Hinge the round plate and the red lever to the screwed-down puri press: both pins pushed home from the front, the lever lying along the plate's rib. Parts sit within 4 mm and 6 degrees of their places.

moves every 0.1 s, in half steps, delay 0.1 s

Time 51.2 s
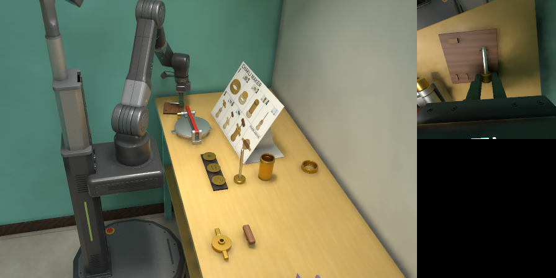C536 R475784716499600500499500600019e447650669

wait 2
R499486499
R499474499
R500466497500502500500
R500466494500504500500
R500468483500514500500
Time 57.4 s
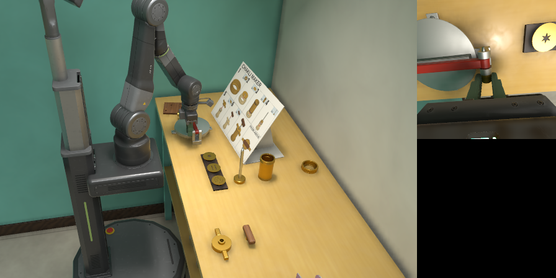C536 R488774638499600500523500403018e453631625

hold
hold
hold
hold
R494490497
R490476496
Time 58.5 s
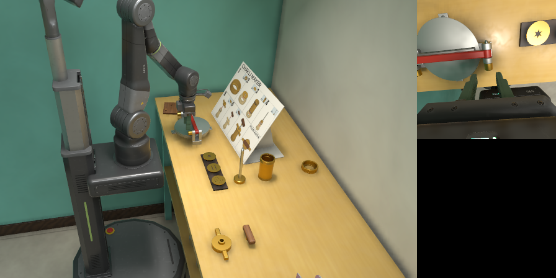C536 R485763640500600500523500403047e442628615

R467462560500500500540
R465464558500500500540
R474468550
R483478534
R490488521
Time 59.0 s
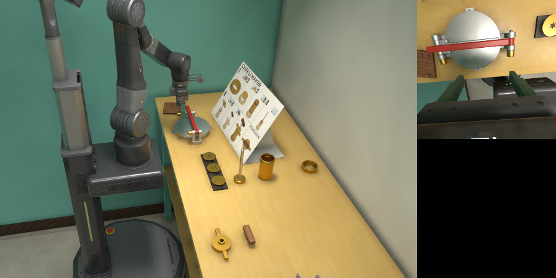C536 R478754654501600499523499403100e435627609

R496494510
hold
hold
hold
hold
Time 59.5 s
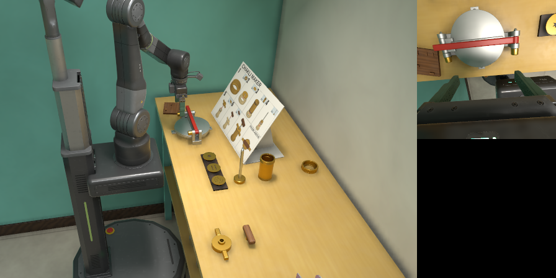C536 R477753656500600500523500403110e434627609

hold
hold
hold
hold
hold
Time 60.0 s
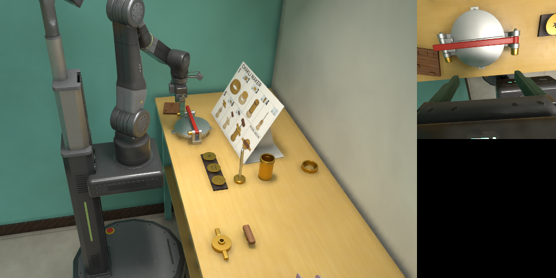C536 R477753656500600500523500403110e434627609

done
